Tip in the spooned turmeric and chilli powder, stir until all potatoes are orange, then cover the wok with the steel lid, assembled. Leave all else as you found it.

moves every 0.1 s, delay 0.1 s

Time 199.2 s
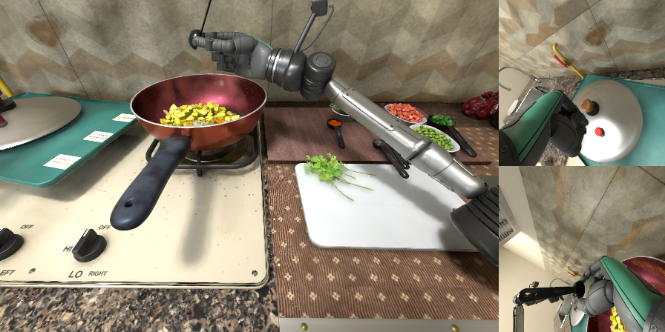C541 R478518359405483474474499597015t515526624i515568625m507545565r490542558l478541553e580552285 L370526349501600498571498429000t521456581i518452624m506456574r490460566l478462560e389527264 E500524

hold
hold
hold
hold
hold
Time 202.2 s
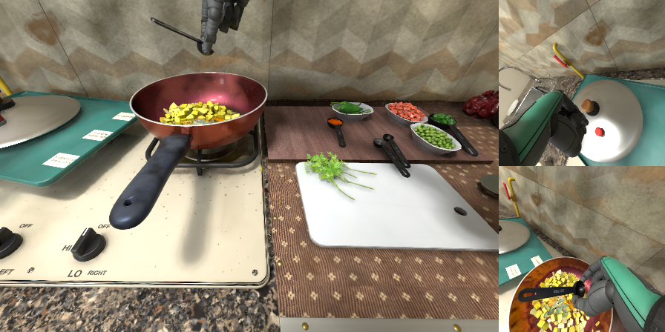C541 R482519358472596492472500596015t515526624i515568625m507545565r490542558l478541553e561498282 L370526348501600498571498429000t521456581i518452624m506456574r490460566l478462560e389527264 E500524

R554503500511488473500e526489490
R556503500510487476500e531491490
R556506502508486480500e536498490
R556508504507487484500e540504490
R557511506505487490500e542510491
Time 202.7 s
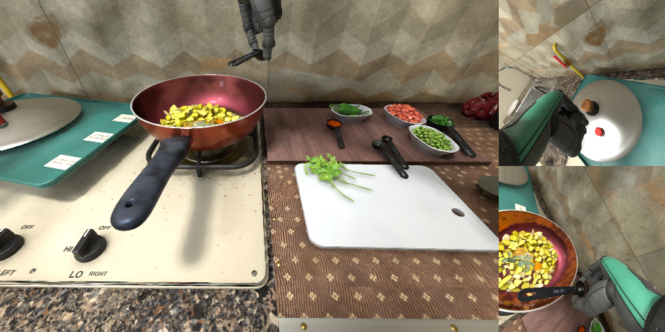C541 R512522360520597512450500587015t515526624i515568625m507545565r490542558l478541553e577494276 L370526349501600498571498429000t521456581i518452624m506456574r490460566l478462560e388527264 E500524

R558512508503487495500e542514490
R558513509501488498500e540518489
R558514509500488499500e535521491
R557513510500488500500e531522491
R558514510500488500500e526522493
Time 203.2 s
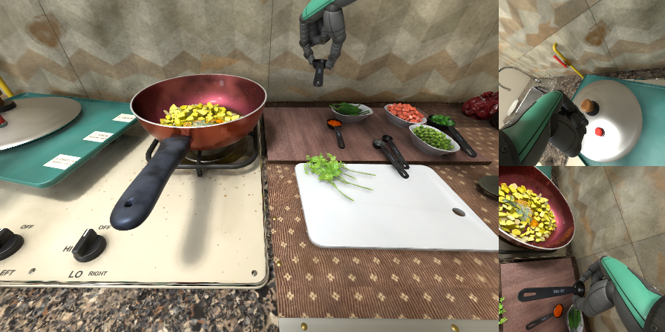C541 R539528364524595521434500575015t515526624i515568625m507545565r490542558l478541553e593501272 L370526349501600498571498429000t521456581i518452624m506456574r490460566l478462560e388527264 E500524

R558513510500488500500e522521492
R558513510500487499500e516518494
R558514510501487499500e512517497
R557514510501488499500e507515501
R554518510500489499500e501515504
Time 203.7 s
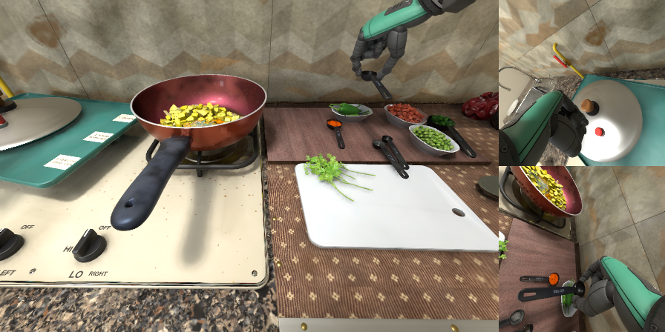C541 R569535370520594526419500559015t515526624i515568625m507545565r490542558l478541553e604512269 L370526349501600498571498429000t521456581i518452624m506456574r490460566l478462560e388527264 E500524

R549521509501489500500e499513506
R536530506501492500500
R523536504501495499500
R511540502500498499500
R505539500
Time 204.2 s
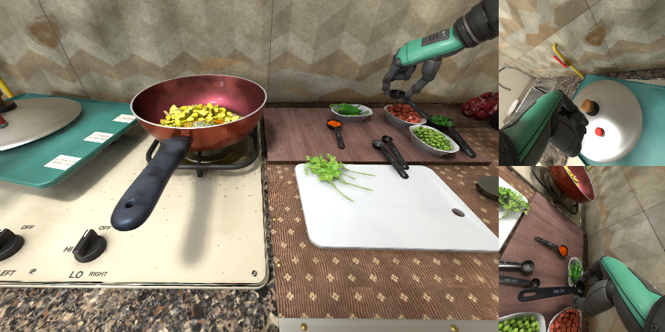C541 R591549374516594530411500545015t515526624i515568625m507545565r490542558l478541553e605520270 L370526349501600498571498429000t521456581i518452624m506456574r490460566l478462560e388527264 E500524

R501534499
R501527499
R501519500
R502514500
R501511500e501500500
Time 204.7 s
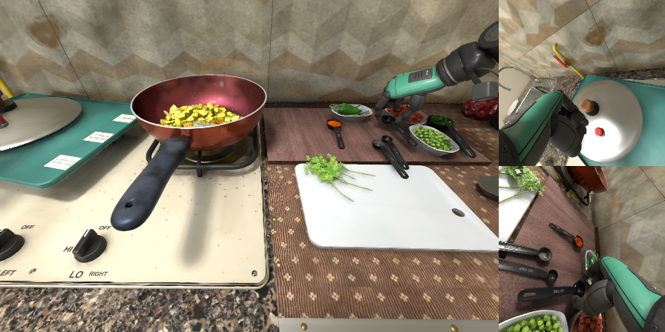C541 R593565374516594530411501545015t515526624i515568625m507545565r490542558l478541553e608527269 L370526349501600498571498429000t521456581i518452624m506456574r490460566l478462560e388527264 E500524

R501509499
R501505499
hold
hold
hold
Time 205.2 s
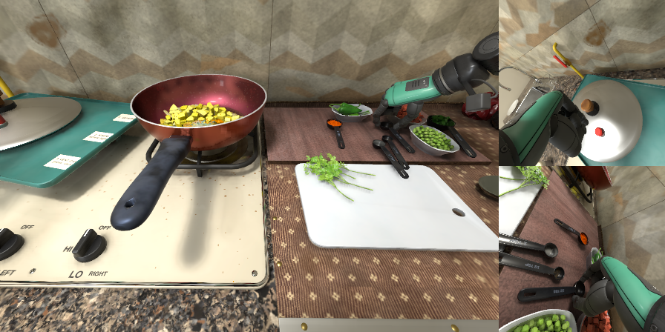C541 R593569374516594530411501545015t515526624i515568625m507545565r490542558l478541553e608527268 L370526349501600498571498429000t521456581i518452624m506456574r490460566l478462560e389527264 E500524

hold
hold
R499499500
hold
hold
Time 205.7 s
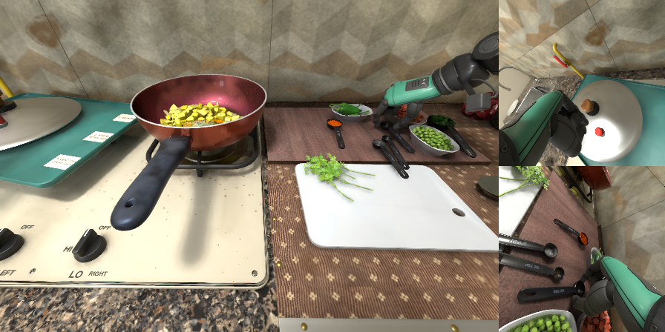C541 R593569374516594530411501545015t515526624i515568625m507545565r490542558l478541553e608527269 L370526349501600498571498429000t521456581i518452624m506456574r490460566l478462560e389527264 E500524

hold
hold
hold
hold
hold
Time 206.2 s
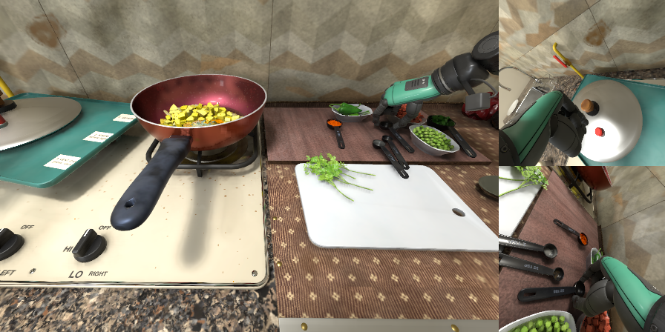C541 R593569374516594530411501545015t515526624i515568625m507545565r490542558l478541553e608527269 L370526349501600498571498429000t521456581i518452624m506456574r490460566l478462560e389527264 E500524

hold
hold
hold
hold
hold
